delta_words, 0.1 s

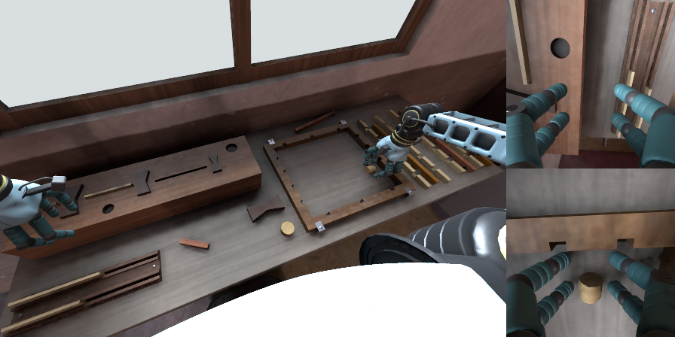R 435 548 395, -2 100 -1, 31 -1 -95, 39, tips 19 -28 131, 19 27 131, -19 28 131, -19 -28 131. L -421 407 145, 0 100 0, 40 0 -92, 49, tips 19 33 131, 19 -32 131, -19 -32 131, -19 32 131. Base. Head -20 54. Camera 569, 0 81 58, 100 0 0

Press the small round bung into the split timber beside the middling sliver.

R down 3 tipaway 0 open 1t500500500i500501500m500500500r500500500 L right 0 open 1t500500500i500499500m500499500r500500500 B500500500 E500500
